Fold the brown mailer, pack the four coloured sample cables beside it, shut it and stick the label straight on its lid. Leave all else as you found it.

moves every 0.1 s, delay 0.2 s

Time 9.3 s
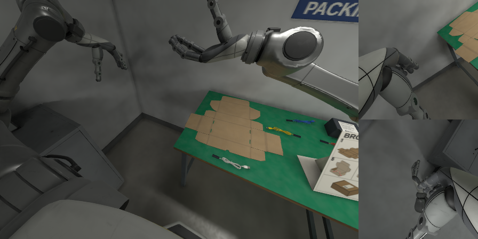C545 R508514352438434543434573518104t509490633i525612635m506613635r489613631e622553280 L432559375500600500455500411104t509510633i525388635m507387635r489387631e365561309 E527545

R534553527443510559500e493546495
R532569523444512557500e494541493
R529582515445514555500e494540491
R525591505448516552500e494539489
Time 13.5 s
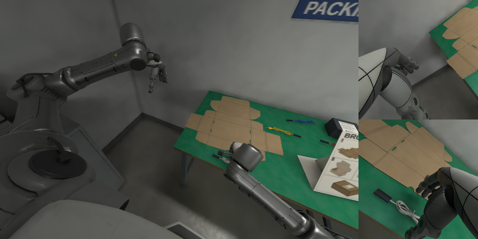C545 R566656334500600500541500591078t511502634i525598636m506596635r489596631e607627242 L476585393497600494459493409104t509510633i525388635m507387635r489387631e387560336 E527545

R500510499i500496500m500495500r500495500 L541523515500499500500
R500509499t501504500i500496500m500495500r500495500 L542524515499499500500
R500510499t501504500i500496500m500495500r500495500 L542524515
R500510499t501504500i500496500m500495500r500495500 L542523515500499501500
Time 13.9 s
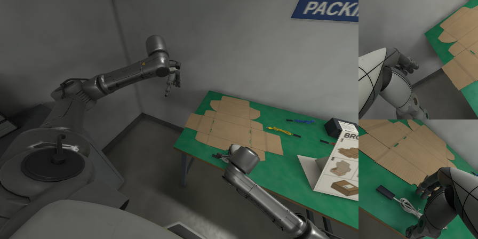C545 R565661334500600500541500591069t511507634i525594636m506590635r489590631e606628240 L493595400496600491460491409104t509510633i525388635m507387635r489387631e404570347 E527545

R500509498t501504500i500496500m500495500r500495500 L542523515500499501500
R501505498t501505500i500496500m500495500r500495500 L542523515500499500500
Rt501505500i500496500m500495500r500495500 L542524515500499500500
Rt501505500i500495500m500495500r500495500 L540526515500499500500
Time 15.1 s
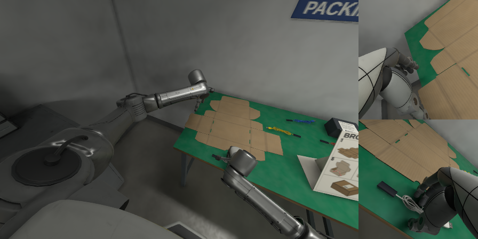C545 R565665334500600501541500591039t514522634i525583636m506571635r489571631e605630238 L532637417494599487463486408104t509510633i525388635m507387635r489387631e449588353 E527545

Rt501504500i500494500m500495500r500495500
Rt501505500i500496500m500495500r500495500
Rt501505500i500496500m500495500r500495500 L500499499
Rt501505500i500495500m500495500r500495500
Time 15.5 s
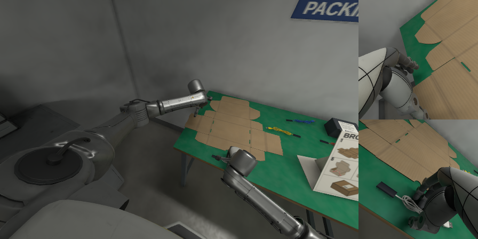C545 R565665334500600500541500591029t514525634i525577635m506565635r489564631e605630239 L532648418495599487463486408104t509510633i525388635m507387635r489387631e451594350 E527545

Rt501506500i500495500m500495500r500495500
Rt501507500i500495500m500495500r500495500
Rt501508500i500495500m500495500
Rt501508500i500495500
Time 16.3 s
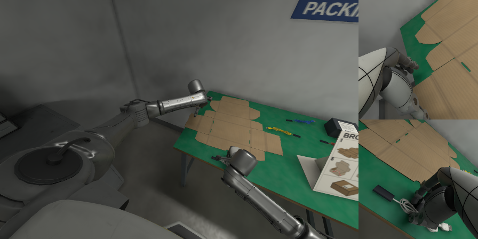C545 R565665334499600500541501591013t515531636i525565635m506556636r489556631e605629239 L532648418495599488463487408104t509510633i525388635m507387635r489387631e451594351 E527545

Ri500494500
R500502499t501511498i499498499m500498499r500498500
Rt502518495i499496497m500496498 L499498499
R500496499t503524493i498493496m500495497
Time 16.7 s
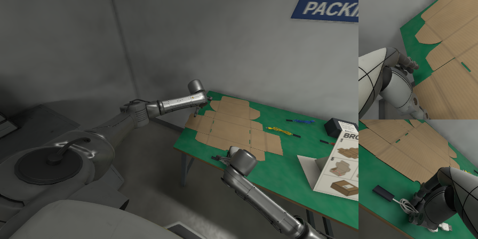C545 R565665334499600500541500591012t515530635i525560636m506556636r489555631e605629239 L532648418495599488463487408104t509510633i525388635m507387635r489387631e451594350 E527545

R501485499t503523493i498491496r500497498 L500499499
R508472496t502518495i498491497r500496498e512490505
R520464491t501515496i499492498m499495498
R532466485t501516496r500498499
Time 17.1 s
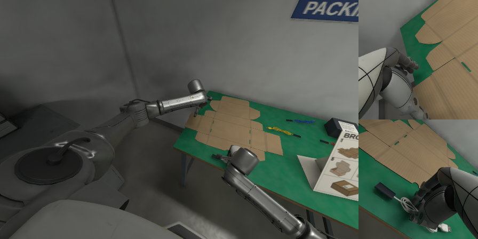C545 R565661334499600500541500591009t516533635i524562635m507556635r489555632e605629239 L532648418495599487463486408104t509510633i525388635m507387635r489387631e451594350 E527545

R540475480t502518495i499491497m500494498r500498499
R545485476499499500500t502520494i499490496m500494497
R546493474t502520494r500497499e531482463
R547498474t502521494e529481460
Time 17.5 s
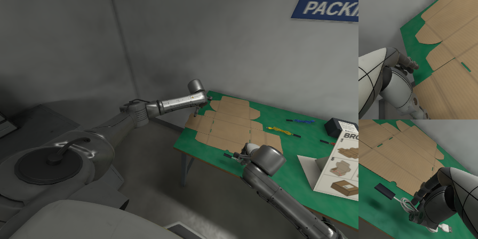C545 R580649327499600500541500591009t516533635i525562636m507556636r489555631e615623234 L532647418495599488463487408104t509510633i525388635m507387635r489387631e451594350 E527545

R547499474t502521493e525481459
R546500474t501519494i498491497e522480458
R546500473t501520494r500496498e520477458
R546499473t501520494i498490496
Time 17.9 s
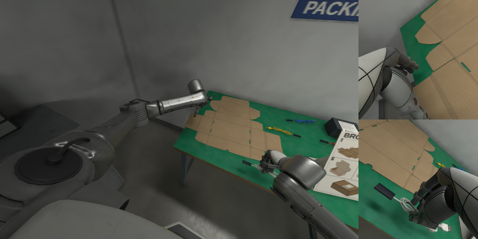C545 R600648316499600500540501592009t516533635i525561635m506556636r489555632e627615217 L532647418495599488463487408104t509510633i525388635m507387635r489387631e450594350 E527545

R546499473t501520494
R546500474t501520494r500497499
R546500474t501520494
R546499474t501520494
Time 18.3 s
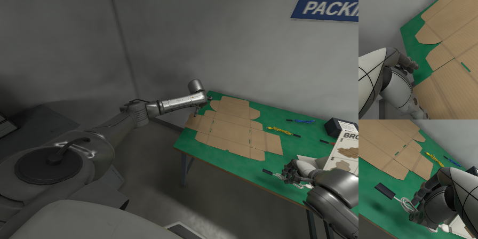C545 R620648305499600499540501592009t516533635i524562635m506556635r489554631e635605199 L532647418495599488463487408104t509510633i525388635m507387635r489387631e450594351 E527545

R546499473t501520494
R546501474t501520494r500496498e507468474
R544503475t501520494
R541509478t501520494
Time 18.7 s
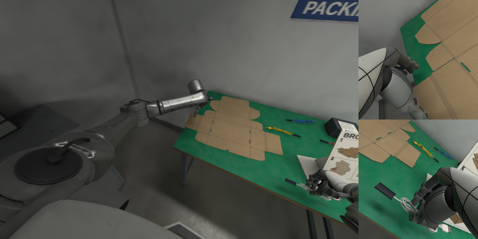C545 R640648294499600499540501592009t516533635i524562635m506556635r489554632e638593184 L532647418495599488463487408104t509510633i525388635m507387635r489387631e450594351 E527545

R537518481500499499500t501520493
R532524484t501520493r500497499
R527527487t500520493
R518525492t500520494
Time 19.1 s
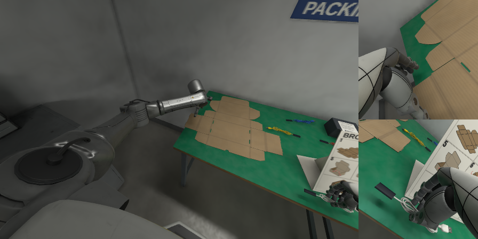C545 R657654286500600499539501592009t516533635i524561635m506556635r489554631e639583176 L532647418495599488463487408104t509510633i525388635m507387635r489387631e450594351 E527545

R508520496t500520494r500496498
R501512499t500520494
R498504499t500518495i499492497 L498499499
Rt499516496i500494498m500496498r500498499
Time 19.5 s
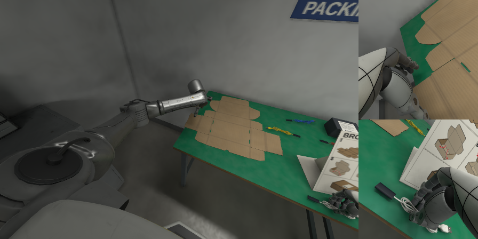C545 R664665283499600499539501592009t516533635i524561635m506555635r488554631e638587176 L532647418495599488463487408104t509510633i525388635m507387635r489387631e450594351 E527545

Rt499517495i499492497
Rt500519495i499491497m500495498r500497499
Rt500510498i499496499m500497499r500498499
R499499500t500499500i499500500m499500500r500499500
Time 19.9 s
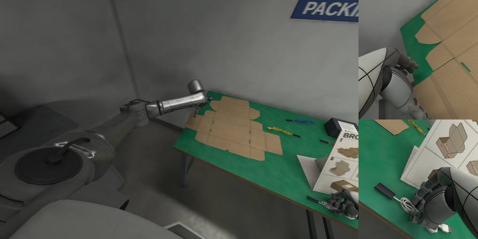C545 R664665283500600499539501592010t516533635i525562635m507556635r488554631e638588176 L532647418495599488463487408104t509510633i525388635m507387635r489387631e450594351 E527545

Ri500501500r500501500
R498498499m500501500
R498498499t500499500i500501500r500501500
R499497500501500500500i500501500m500502500r500501500
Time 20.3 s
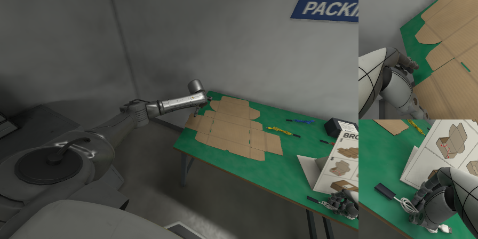C545 R664665283500600499539501592012t515531635i525563636m506556636r488555632e638588176 L532648418495599488463487408104t509510633i525388635m507387635r489387631e450594351 E527545

R499491500t499496499i500505499m500505499r500505500
R498481499t499495499i500508499m500512499r500512500
R491471499t499493499i500510500m500513499r500517500
R479463499t499493500i500511501m500514501r500517500
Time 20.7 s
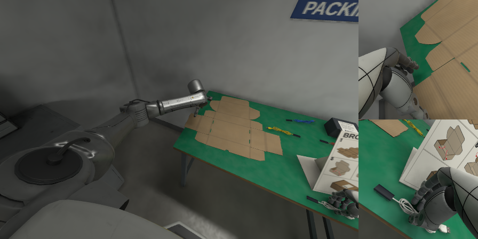C545 R664662283500600500539500592018t515529635i525566635m506560635r488558632e638587176 L532647418495599488463487408104t509510633i525388635m507387635r489387631e450594351 E527545

R468465504499500501500t499492500i500511501m500514501
R460473512t498491500i500511500m500513500r501511500
R456483520498499501500t498490500i500511500m500512500r501512500
R455490525t498489500i500511500m500511500r500513500
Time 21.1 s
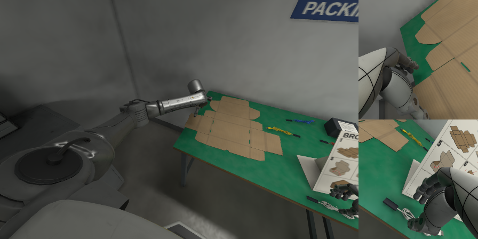C545 R655649284499600500540501592044t513519634i525580636m506579636r488577632e640580174 L532647418495599488463487408104t509510633i525388635m507387635r489387631e450594351 E527545

R457493529498499501500t498489500i500511500m500511500r500513500
R458495531498498501500t498489500i500511500m500511500r500512500
R463495535498498501500t498489500i500510500m500511500r500511499
R471496541498499501500t498489500i500510500m500511500r500511499
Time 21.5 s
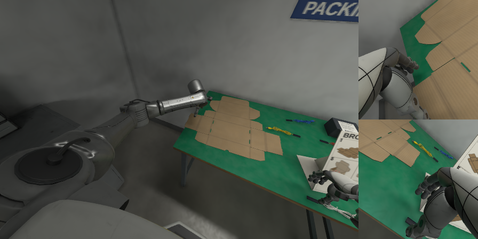C545 R636645295498600497539503592072t511506634i525595636m506594635r489594632e640588182 L532647418495599488463487408104t509510633i525388635m507387635r489387631e450594351 E527545

R482498547498500501500t498490499i500510500m500511500r500511500
R494500550498500501500m500510500r500508500
R503501550i500505499r500506500e497505553
R509501549499499500500e496501551
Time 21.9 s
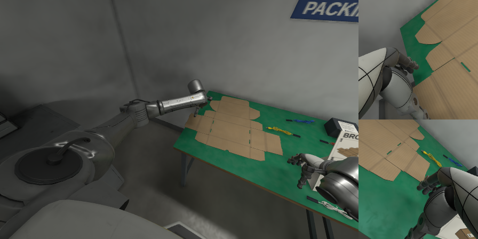C545 R626644313497600494537507592101t509492634i525609636m507608636r489609631e639598203 L532647418495599488463487408104t509510633i525388635m507387635r489387631e450594351 E527545

R512501549499500500500
R513502549499500500500
R514502549500500500500
R514502549500500500500
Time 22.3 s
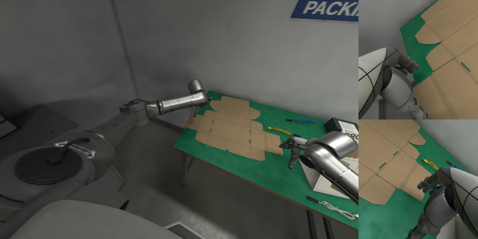C545 R630645335496599490537511592104t509490633i525612635m507612636r489613631e637599225 L532647418495599488463487408104t509510633i525388635m507387635r489387631e450594350 E527545

R513502549500500500500
R513501549500501500500
R513502548500501500500
R513502549500500499500
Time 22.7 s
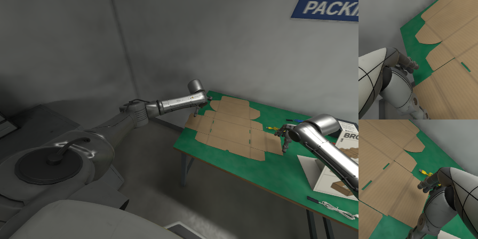C545 R636647356494599488536513592104t509490633i525612635m507612636r489613631e631597246 L532647418495599488463487408104t509510633i525388635m507387635r489387631e450594350 E527545

R511501538500500499500
R506500517
hold
hold
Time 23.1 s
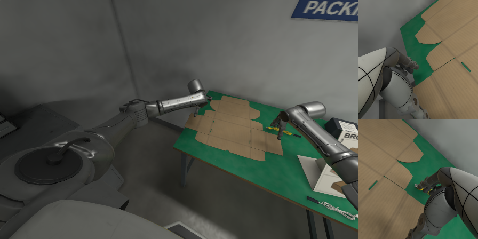C545 R640648374493599485536516592104t509490633i525612635m507613636r489613631e620590268 L532647418495599488463487408104t509510633i525388635m507387635r489387631e450594350 E527545

hold
hold
hold
R499499500
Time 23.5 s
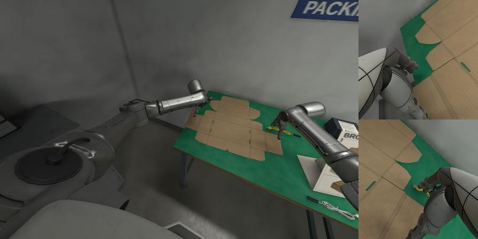C545 R641648374494599487537515592104t509490633i525612635m507612636r489613631e620590270 L532647418495599488463487408104t509510633i525388635m507387635r489387631e450594350 E527545

R499499499
hold
hold
hold
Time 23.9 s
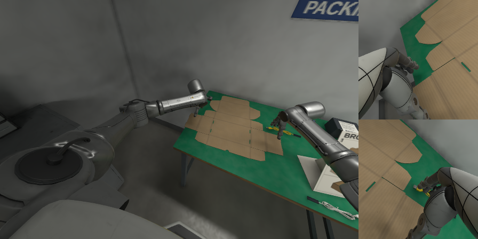C545 R641648374494599487537515592104t509490633i525612635m507612636r489613631e619590270 L532647418495599488463487408104t509510633i525388635m507387635r489387631e450594350 E527545

R500518502 L501518502
R501534505 L502535505
R501532504 L501533504
R500519501 L500519502
R499512499 L500513499
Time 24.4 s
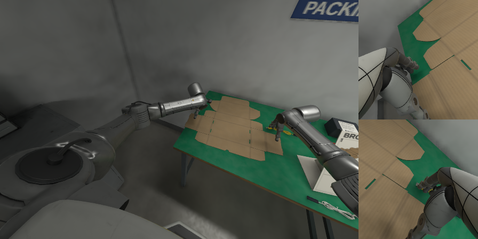C545 R641655376494599486536515592104t509490633i525612635m507613636r489613631e615592273 L532655419495599487463486408104t509510633i525388635m507387635r489387631e453597349 E527545

R499511498 L499511498
R499511498 L499512499
R499512498 L500512500
R499512497 L501509499
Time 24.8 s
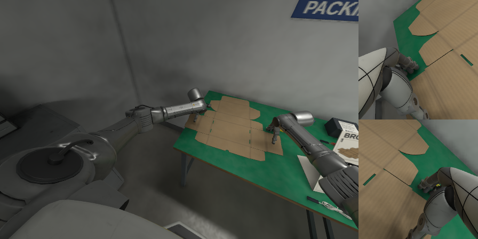C545 R642662377494599487537514592104t509490633i525612635m507612635r489613631e611593275 L532662420495599487463486408104t509510633i525388635m507387635r489387631e455599347 E527545

Rm500503501 L500509499
hold
Rm500504501 Lm501498501
Rm500505501 L500506499
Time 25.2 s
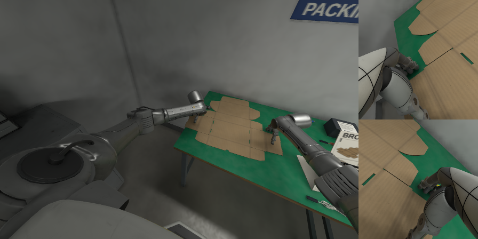C545 R643664379496599490537511592104t509490633i525612635m506610634r489613631e611594278 L533664421496599490463489408104t509510633i525388635m506388634r489387631e457601348 E527545

R497505496m500506501 L499502498m501497502
R495501495m500507502 L499498496
R490500494m501507501 L497498492m501497501e496496504
R485501493e504501495 L496499488497500501500
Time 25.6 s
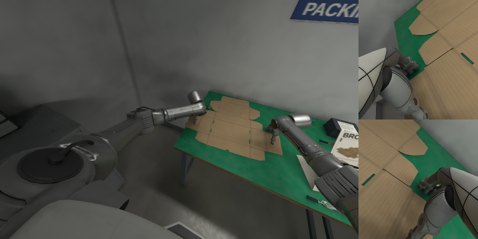C545 R642663378496599490537511592104t509490633i525612635m506610635r489613631e611595277 L533663421496599490463489408104t509510633i525388635m506388635r489387631e457601348 E527545

R482502489 L493499485
R483502485 L492500483m500503501
R484502481498500502500m503496501 L491500482
R485502479m502494501 L490500481499501500500m500505501
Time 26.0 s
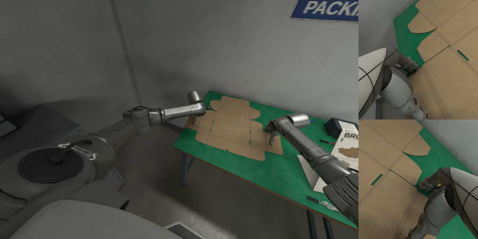C545 R637663375496599489537512592104t509490633i525612635m505620635r489613631e615596270 L531662416495599488463487408104t509510633i525388635m507383635r489387631e451600347 E527545

R485502474498501501500m501492502 L488500478m500506500
R484502471m500491502 L486500476499501500500
R483502469498501502500m500492501 L486500474499502501500m500504500
R483503468498501502500m500491501 L486501474498502501500
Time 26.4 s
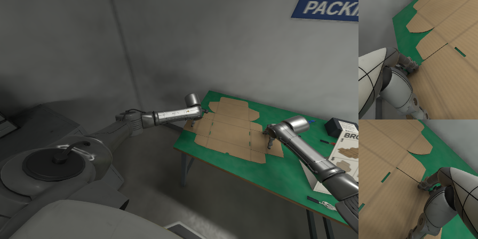C545 R631663367496599489538512592104t509490633i525612635m508618635r489613631e620601260 L527662409495599489462488408104t509510633i525387635m507386636r489387631e443603345 E527545

R483503468498502501500m500492501 L486501474
R483503469 L485501474499502500500m500503501
R484502469497501502500e507505479 L485501473m499503501e480502494
R483503468497501502500e506504479 L485501473498501501500
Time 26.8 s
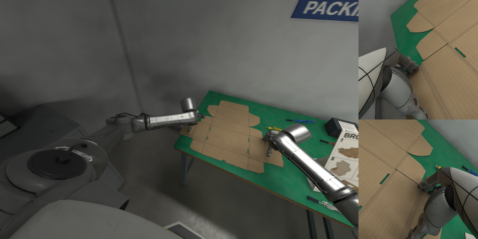C545 R624662355495599489540512591104t509490633i525612635m507612635r489613631e624607248 L521662399494599488460487409104t509510633i525388635m507387635r489387631e433606342 E527545

R484503468498502501500m500497501e504506479 L485501474498501501500
R483503468m499496501 L485501473499502501500
R484502468498501502500 L485501473
R483502468497501502500 L485501474498502501500
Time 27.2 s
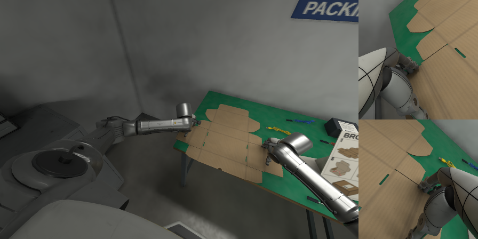C545 R618663343495599489542512590104t509490633i525612635m507612635r489613631e627610237 L516662388494599489458487410104t509510633i525387635m506387635r489387631e424607339 E527545

R484502469498502501500 L486501474m500502500
R483503469498502501500 L485501474
R483503468 L486501474499501500500
R484502469497501501500 L487501476
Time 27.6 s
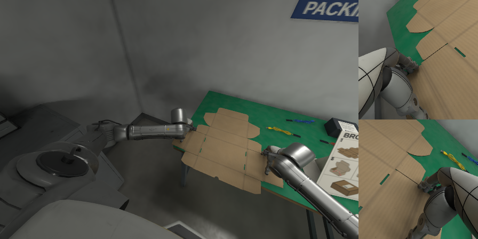C545 R611662330494599489544512589104t509490633i525612635m506613635r489613631e628613227 L510662378494599489456487411104t509510633i525388635m506387635r489387631e416609335 E527545

R486502473m500495502e501501485 L489501479499501501500
R488502477498501501500e501500487 L490500482
R490502480 L491500484
R492501482 L493499486
